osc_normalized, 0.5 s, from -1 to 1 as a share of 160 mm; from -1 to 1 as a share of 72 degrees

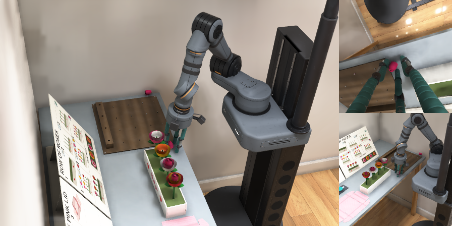R 377 -5 15, 10 -7 -99, -43 90 -11, 40. Base. Camera 821 1331 1332, -23 -74 -63, -96 27 5

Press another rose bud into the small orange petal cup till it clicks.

[-0.001, 0.001, -0.003, -0.001, -0.003, 0.000, 0.61, 0.000, 0.000, 0.000]
